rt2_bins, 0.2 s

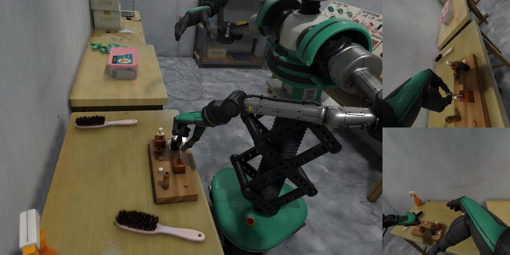R 426 -27 359, -1 78 -62, 100 6 7, 96, tips 15 -12 123, 21 106 124, 4 106 125, -13 107 122, -28 104 102. L 484 297 128, 32 16 -93, -58 81 -6, 0, tips 15 -37 123, 17 -57 125, 6 -45 63, -10 -42 56, -22 -42 51. Camera 574 903 614, -15 -81 -56, -99 11 10

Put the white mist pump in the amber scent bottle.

0 128 128 128 128 128 128 0 128 128 128 128 128 128 128 128 128 128 128 128 128 128 128 128 128 113 128 128 128 255 128 128 128 128 128 128 128 128 128 128 128 128 128 128 128
